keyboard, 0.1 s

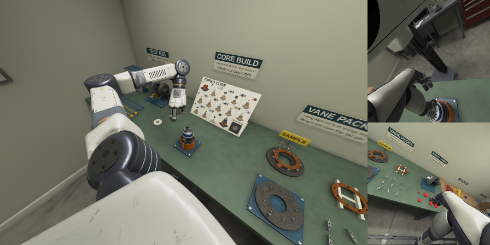R 530 246 -361, 0 100 0, 84 0 55, 96, tips 15 -12 123, 21 106 124, 4 106 125, -13 107 122, -28 104 102. L -44 403 475, 0 100 0, 13 0 99, 31, tips 15 -24 124, 24 -70 126, 7 -70 125, -10 -40 66, -21 -39 59. Base. Head 57 43. Camera 1512, 0 69 73, 100 0 0

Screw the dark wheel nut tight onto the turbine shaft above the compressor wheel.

esc
